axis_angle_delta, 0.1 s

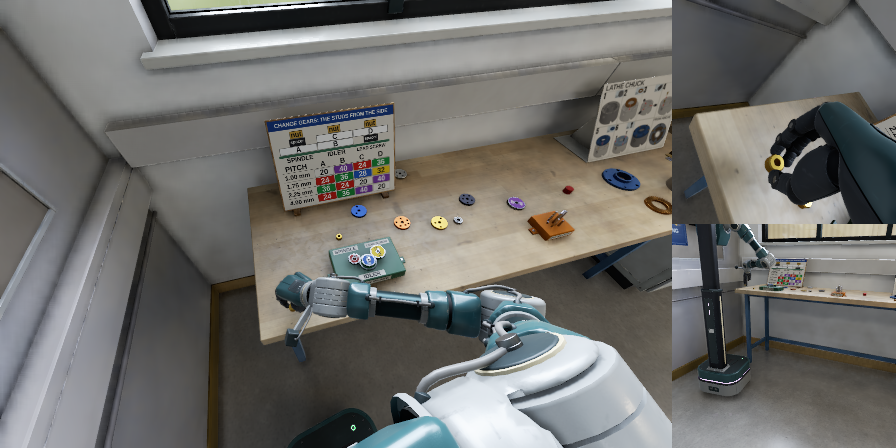R 422 -46 910, 8 3 -100, 86 51 9, 11, tips 14 31 124, 24 59 126, 6 55 124, -10 41 57, -22 41 51. Base. Head -25 51. Camera 121 -36 1601, 57 -26 -78, -42 -91 0

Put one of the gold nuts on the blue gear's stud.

position: 0.3 -2.1 0.4; rotation: 0.02 0.03 1.00 18.0; gripper: 0.0; thumb: 0.4 2.2 -0.8; index: -0.3 -1.2 -0.4; middle: 0.0 -0.8 -0.4; ring: -0.1 0.1 0.0; little: 0.0 0.0 0.0
base: 0.0 0.0 0.0
